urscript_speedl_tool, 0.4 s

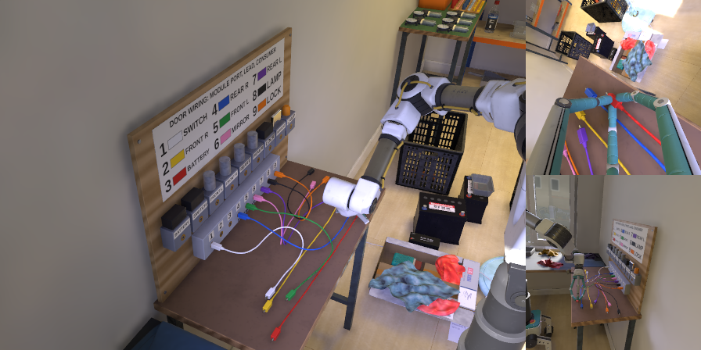R 317 1011 1221, 37 72 59, -38 70 -61, 8, tips 0 -9 198, 12 5 199, -10 4 199. Base. Camera 1025, 0 58 82, 100 0 0

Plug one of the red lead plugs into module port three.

speedl(in_tool([-0.082, -0.084, -0.133, 0.03, -0.22, -0.22]), a=5)
rq_move(230)
set_thumb([0.000, 0.005, -0.001])
set_index([-0.016, -0.009, -0.010])
set_middle([0.018, -0.009, -0.010])
set_base([0.000, 0.000, 0.000])
